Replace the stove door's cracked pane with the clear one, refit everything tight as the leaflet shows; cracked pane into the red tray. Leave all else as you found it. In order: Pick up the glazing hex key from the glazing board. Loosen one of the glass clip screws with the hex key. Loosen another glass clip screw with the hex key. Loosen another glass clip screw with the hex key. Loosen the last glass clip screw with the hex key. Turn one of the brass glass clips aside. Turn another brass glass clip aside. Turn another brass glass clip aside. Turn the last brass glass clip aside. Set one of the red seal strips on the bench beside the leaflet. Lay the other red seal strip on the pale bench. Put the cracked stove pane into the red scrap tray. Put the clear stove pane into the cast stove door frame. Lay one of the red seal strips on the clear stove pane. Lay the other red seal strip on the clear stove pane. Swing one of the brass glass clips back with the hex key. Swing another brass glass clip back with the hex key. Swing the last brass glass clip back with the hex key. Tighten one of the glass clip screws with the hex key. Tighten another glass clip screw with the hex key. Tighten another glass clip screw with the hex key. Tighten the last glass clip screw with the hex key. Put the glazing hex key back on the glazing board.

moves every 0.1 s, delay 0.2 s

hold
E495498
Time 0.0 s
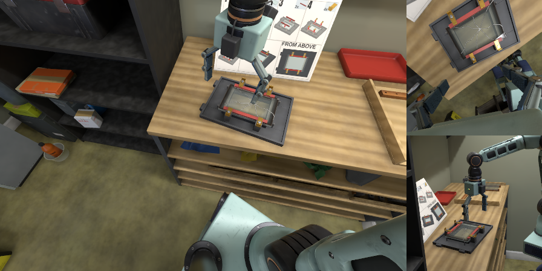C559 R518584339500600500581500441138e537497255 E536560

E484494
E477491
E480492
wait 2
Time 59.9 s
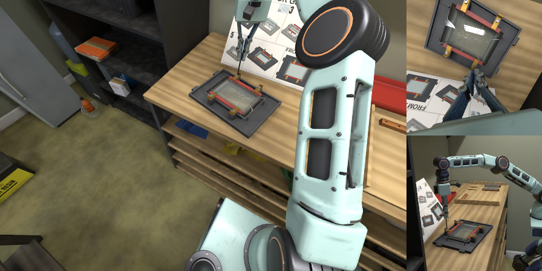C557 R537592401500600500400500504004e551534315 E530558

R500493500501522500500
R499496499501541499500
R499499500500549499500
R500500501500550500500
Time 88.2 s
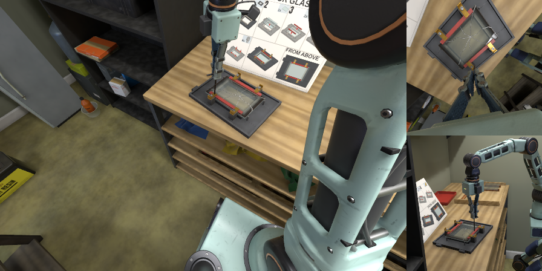C557 R509587369500600500515500401004e529507284 E530558

R499509502
R500506501
R500501499501500500500
hold
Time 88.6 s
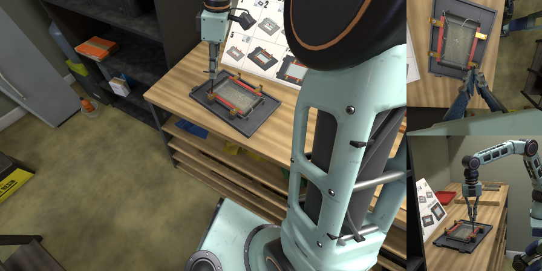C557 R508589371500600500477500403004e527508286 E530558

R500500499
hold
R499503499
R499506499
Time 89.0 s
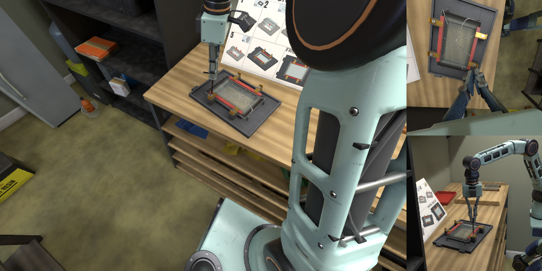C557 R508590371500600501476501403004e527508285 E530558

R499507499
R500506500
hold
R499501500499500500500
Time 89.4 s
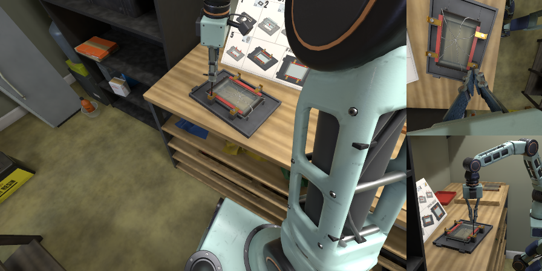C557 R508592370500600501476501403004e527508285 E530558

R499501500
hold
R499501499500499500500
R500501499500493500500
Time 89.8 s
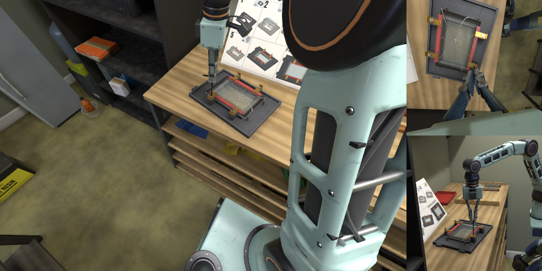C557 R507592371501600500476500403004e527508286 E530558

R500501500499483501500
R501501500499468501500
R500501500499455500500
R500501500499448500500
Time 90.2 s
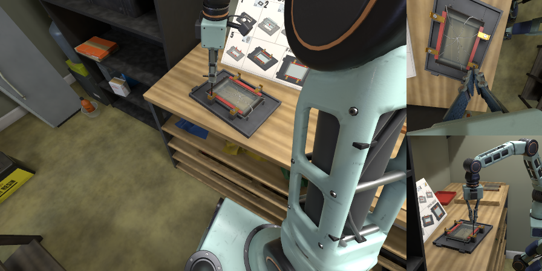C557 R508592371500600500495500400004e528508286 E530558

R500501501499447501500
R500501500499448501500
R500501501499447501500
R499501500499448500500
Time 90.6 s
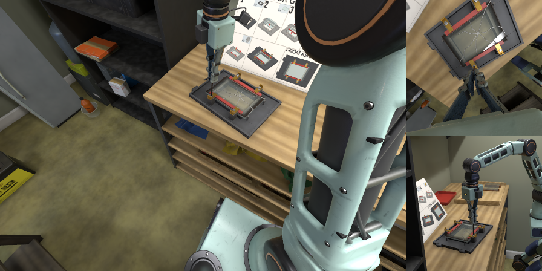C557 R508592371500600500565500424004e531508287 E530558

R499501500499448500500
R500501500499448501500
R500501500499447501500
R500501500499448501500
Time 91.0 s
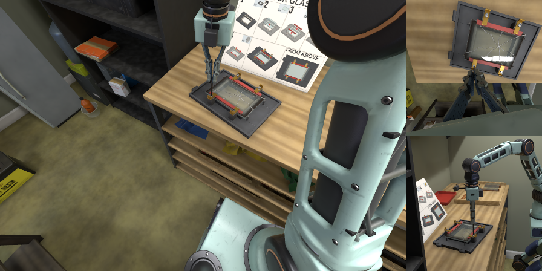C557 R507592371501600500600499493004e535509288 E530558

R499501500499448500500
R499502500499447500500
R500502499500447501500
R500502500499448501500
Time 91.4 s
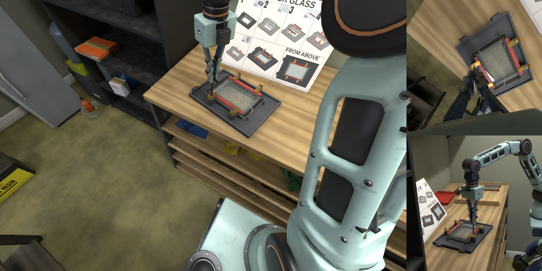C557 R507592371501600500575499566004e538509290 E530558

R499502500499448500500
R499502500499447500500
R499502500499448501500
R499502499499447501500
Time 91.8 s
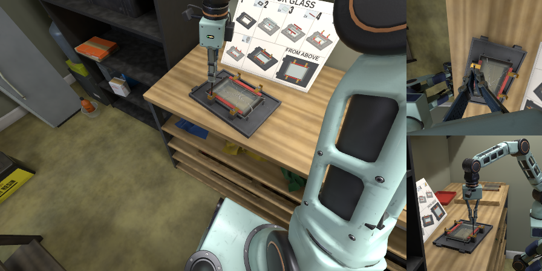C557 R507592371501600500506500600004e541510291 E530558

R499502499499447501500
R500502499499448501500
R500502499499448501500
R500502499499447501500
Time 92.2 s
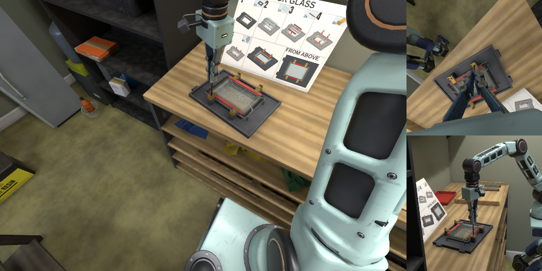C557 R507592371501600501434500575004e545511292 E530558

R500502499499448501500
R500502499499448500500
R500502499499451500500
R500502500498469500500
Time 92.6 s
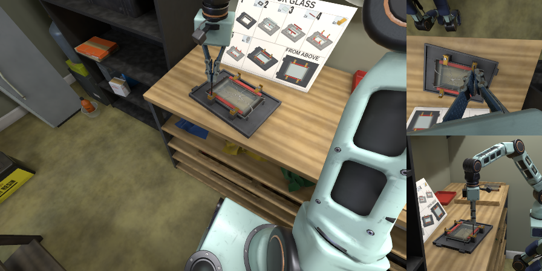C557 R507592370500600501400500506004e550513294 E530558

R501502501498489501500
hold
R500502500
R500502499500501500500
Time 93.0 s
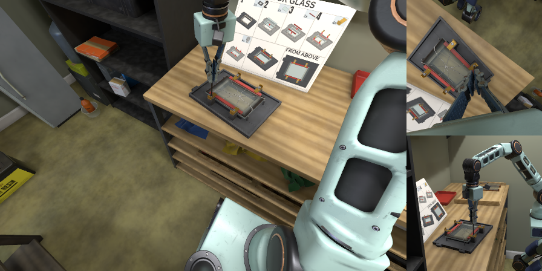C557 R507592371500600500405500468004e552514295 E530558

R500498499
R500494499500504500500
R500493500499523500500
R499497500500544500500
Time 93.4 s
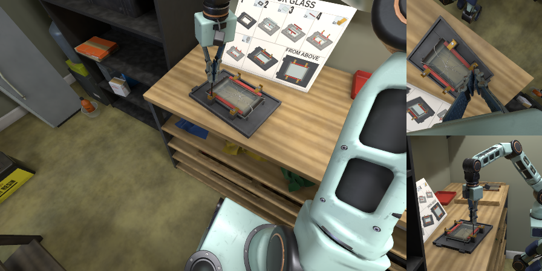C557 R507591370500600500405500469004e552513294 E530558

R499500502500553499500
R499499500501554499500
R500500500501554500500
R500500500501554500500
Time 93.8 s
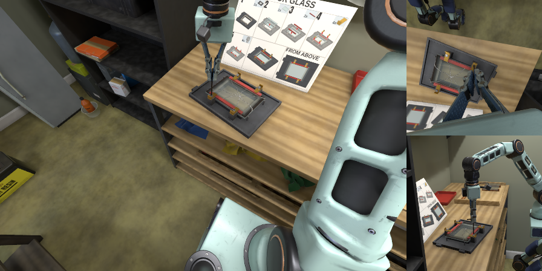C557 R507590371500600500405500532004e547512293 E530558

R500500501500555500500
R500499501500554500500
R500499501500555499500
R500500501500554499500
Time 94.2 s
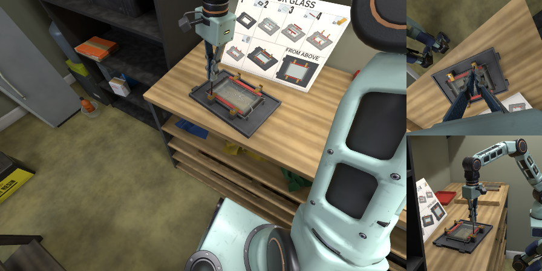C557 R507590371500600500458500591004e543510291 E530558

R500501501500554500500
R501500500501554500500
R501500500501554500500
R500500501500555500500
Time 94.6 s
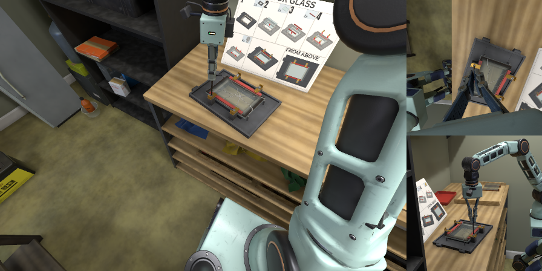C557 R507590371500600500537500593004e539509290 E530558

R500500500500554500500
R501500500500554500500
R501499500500554499500
R501500500500554500500
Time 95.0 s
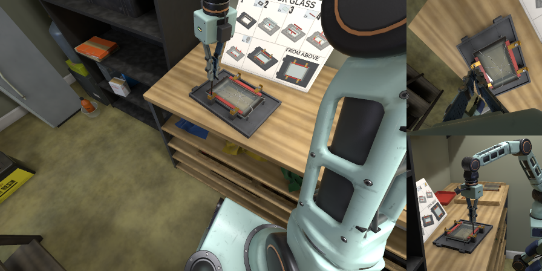C557 R507590371500600500593500536004e536509288 E530558

R500500499501555500500
R500500498501555500500
R501500499500554500500
R500500500500554500500
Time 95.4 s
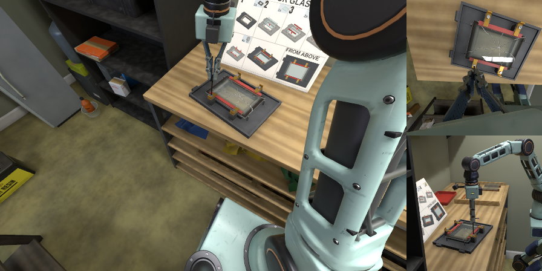C557 R508590371500600500590500457004e533508287 E530558

R500499500500554500500
R499500500500554499500
R500500499500555500500
R500500499500551500500
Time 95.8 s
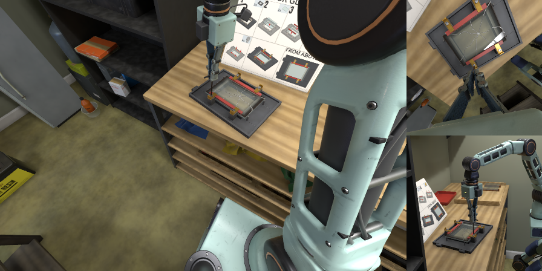C557 R508590371500600500531500405004e529508286 E530558

R501499500500531500500
R500500500500511500500
hold
hold
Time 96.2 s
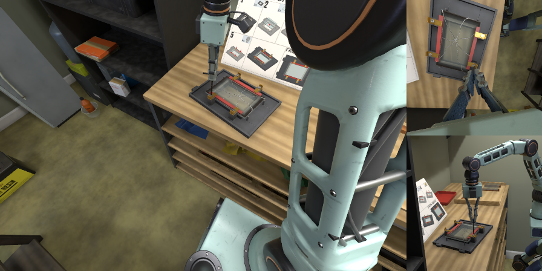C557 R508590371500600500473500404004e528508286 E530558

hold
R500501501
R500504501
R500506500500499500500
R500504500500492500500
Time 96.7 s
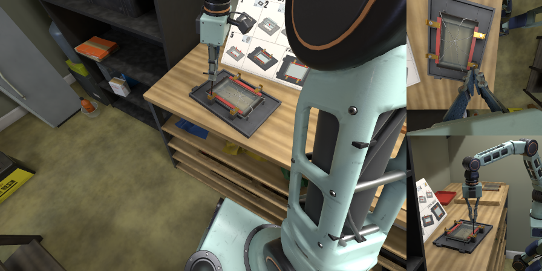C557 R508590371500600500472500404004e527508286 E530558

R499501500500483500500
R499500500500468500500
R500500500500454501500
R499500501499448501500
